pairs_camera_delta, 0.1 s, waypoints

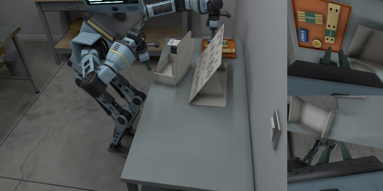R 27 -158 1549, 30 60 74, 17 73 -66, 33. L 437 -369 1823, 10 78 61, -23 62 -75, 24. Base. Camera 1832, -10 -77 -62

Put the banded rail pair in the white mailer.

R: position x=+0 y=+0 z=+0 rotation rx=+0.0 ry=+0.0 rz=+0.2 | L: position x=+31 y=-3 z=+7 rotation rx=+0.2 ry=+1.0 rz=+0.0 grip=+33 | base forward=+0 left=+0 turn_left=+0.0
